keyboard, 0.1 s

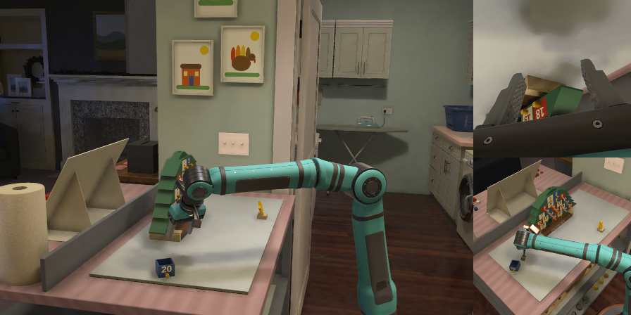R -180 534 1441, -30 86 41, -80 0 -60, 65. Base. Camera 638, 0 19 98, 100 -2 0

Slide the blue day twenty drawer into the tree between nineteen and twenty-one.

> a4 f3 s26 k1 e2 l1
